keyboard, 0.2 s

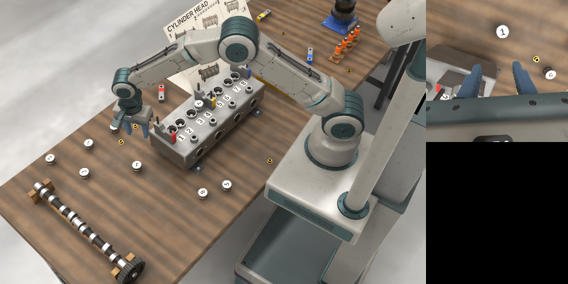R -241 1134 903, 2 100 1, -97 2 26, 46. Base. Camera 1312, 0 80 61, 100 0 0

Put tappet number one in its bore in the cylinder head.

> a15 f42 s12 q3
